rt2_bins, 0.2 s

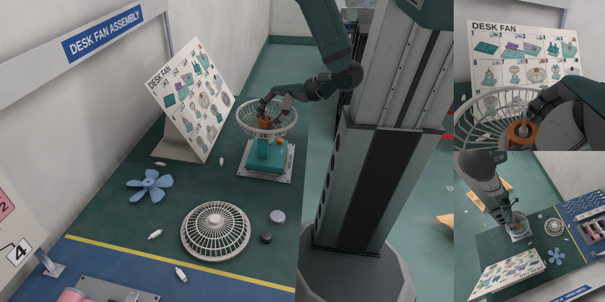R 20 -375 155, 33 -50 -80, -71 -69 13, 37, tips 14 20 125, 21 73 126, 4 71 126. Base. Camera 728 -350 608, -76 -16 -63, -17 98 -4

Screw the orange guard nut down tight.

0 128 128 128 128 128 128 134 128 124 128 128 132 128 128 132 128 128 128 128
